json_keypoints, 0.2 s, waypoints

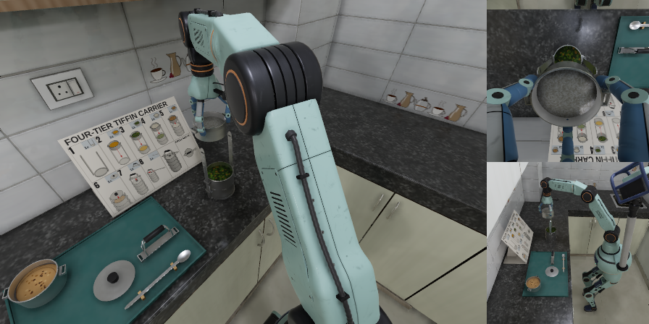R 511 -209 300, 0 0 -100, 49 87 0, 98, tips 0 -59 147, 48 27 147, -49 28 147. Base. Camera 31 149 656, 51 -55 -67, -73 -68 0
{"arm": {"points": [511.5, -209.5, 420.0, 482.0, -260.6, 300.0, 539.8, -157.9, 300.0], "thumb": [0.0, -59.1, 146.9], "index": [48.2, 27.1, 146.8], "middle": [-49.0, 28.1, 146.6]}, "base": [0.0, 0.0, 0.000]}

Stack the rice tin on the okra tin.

{"arm": {"points": [497.4, -208.9, 410.0, 471.5, -253.8, 290.1, 522.1, -163.7, 289.9], "thumb": [0.0, -35.9, 144.9], "index": [17.2, 9.2, 140.7], "middle": [-16.9, 10.3, 140.6]}, "base": [0.0, -0.4, 0.000]}
